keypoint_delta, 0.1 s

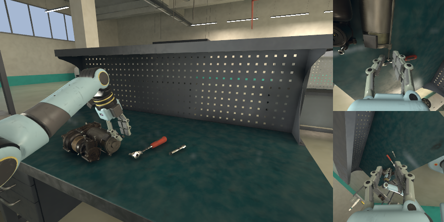R 290 -172 447, -23 86 45, 20 49 -85, 34. L -166 260 588, 23 93 29, 53 -37 76, 22. Head 26 16. Camera 338, 0 27 96, 100 0 0

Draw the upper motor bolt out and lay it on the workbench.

R500500500 L500500500489507484512491518
